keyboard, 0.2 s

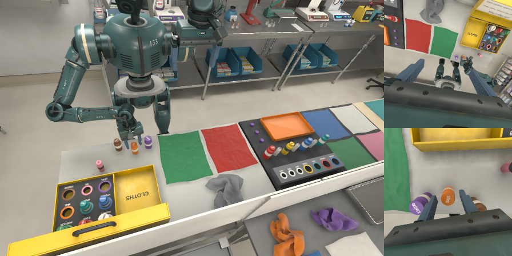R -190 883 574, 9 98 -17, -88 -1 -48, 54. L 48 342 521, 0 100 0, -95 0 -30, 110. Base. Camera 961, 10 77 63, 99 -13 0

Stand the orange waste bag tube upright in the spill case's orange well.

R> f2
